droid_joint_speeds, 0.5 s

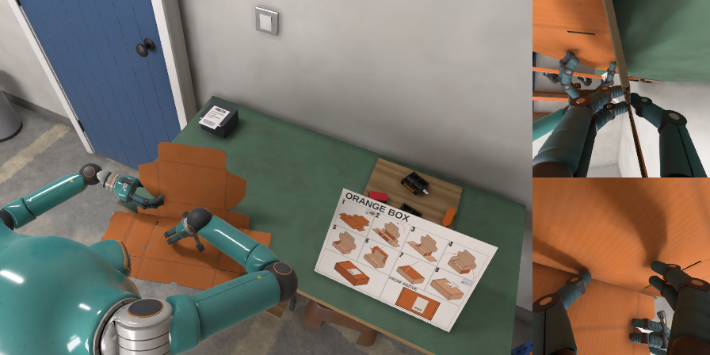R joints 65 46 -72 111 -121 52 109, 414 -2 29, 16 49 -86, -88 47 11, 83, tips 0 -52 146, 12 49 147, -12 48 147. L joints 24 42 -19 99 -75 54 25, 453 107 87, 23 -92 -33, 96 26 -6, 0, tips 0 17 146, 12 -3 146, -12 4 141. Torso joints 467. Base. Camera -62 -530 1161, 56 27 -79, 44 -90 1

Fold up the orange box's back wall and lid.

[0.00, 0.00, 0.00, 0.00, 0.00, 0.00, 0.00, 0.41, 0.000, 0.003, 0.000, 0.000, 0.000, 0.000, 0.000, 0.000, 0.000, 0.04, 0.00, -0.01, -0.06, 0.02, 0.00, 0.08, 0.69, 0.000, 0.034, -0.001, 0.000, -0.048, 0.001, 0.000, -0.050, 0.009, 0.000, 0.000, 0.000, 0.000]
